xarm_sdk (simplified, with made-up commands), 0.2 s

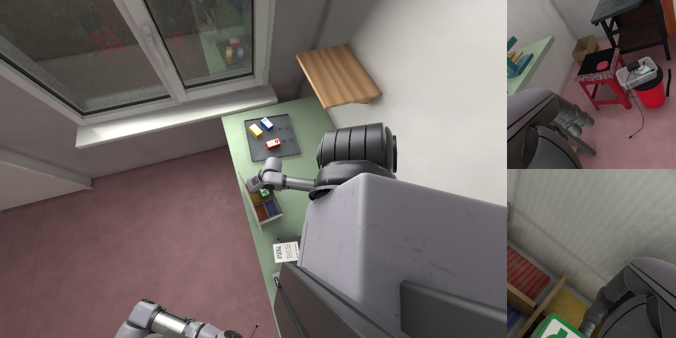R 210 -271 60, -14 -12 -98, 77 61 -19, 37, tips 24 -7 124, 21 48 121, 5 40 64, -11 40 66, -27 37 59. L 383 391 70, 8 4 -100, 92 -39 6, 96, tips 15 12 123, 26 -105 124, 5 -106 125, -16 -106 122, -40 -102 103. Base. Head -74 69. Camera 175 -54 924, 10 -35 -93, -96 -27 0
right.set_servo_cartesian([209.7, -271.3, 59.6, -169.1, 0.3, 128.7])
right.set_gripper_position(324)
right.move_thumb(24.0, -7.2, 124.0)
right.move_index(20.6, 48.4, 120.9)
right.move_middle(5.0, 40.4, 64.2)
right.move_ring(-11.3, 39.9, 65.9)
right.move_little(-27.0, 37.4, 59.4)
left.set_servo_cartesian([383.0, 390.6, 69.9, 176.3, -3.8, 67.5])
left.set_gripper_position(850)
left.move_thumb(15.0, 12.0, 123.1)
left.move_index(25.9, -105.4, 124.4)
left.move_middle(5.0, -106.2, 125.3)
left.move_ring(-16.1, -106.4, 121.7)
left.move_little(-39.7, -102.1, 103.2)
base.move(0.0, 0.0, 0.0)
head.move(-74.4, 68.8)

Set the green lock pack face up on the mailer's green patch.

right.set_servo_cartesian([208.6, -271.6, 54.4, -171.9, 0.4, 128.7])
right.set_gripper_position(191)
right.move_thumb(23.9, 8.1, 126.2)
right.move_index(19.5, 37.5, 114.8)
right.move_ring(-11.5, 39.9, 65.8)
right.move_little(-27.3, 37.5, 58.9)
left.set_servo_cartesian([382.8, 390.4, 70.0, 176.3, -3.8, 67.5])
base.move(0.2, -0.1, 0.0)
